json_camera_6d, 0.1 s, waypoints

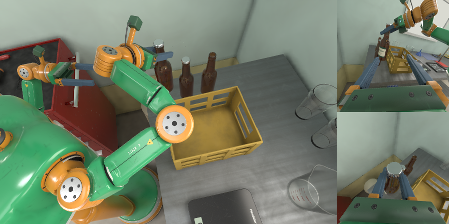R -12 -189 577, 53 -34 78, 80 50 -33, 30. L -242 -123 609, 100 7 -6, -9 69 -71, 80. Camera 1623, -10 -45 -89
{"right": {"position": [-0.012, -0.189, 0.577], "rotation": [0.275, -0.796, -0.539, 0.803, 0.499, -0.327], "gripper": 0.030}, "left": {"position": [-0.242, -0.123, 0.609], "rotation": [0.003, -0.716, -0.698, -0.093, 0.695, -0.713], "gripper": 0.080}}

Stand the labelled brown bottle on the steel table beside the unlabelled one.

{"right": {"position": [-0.021, -0.175, 0.630], "rotation": [0.293, -0.790, -0.539, 0.790, 0.517, -0.329], "gripper": 0.000}, "left": {"position": [-0.243, -0.123, 0.609], "rotation": [0.003, -0.715, -0.699, -0.095, 0.696, -0.712], "gripper": 0.080}}
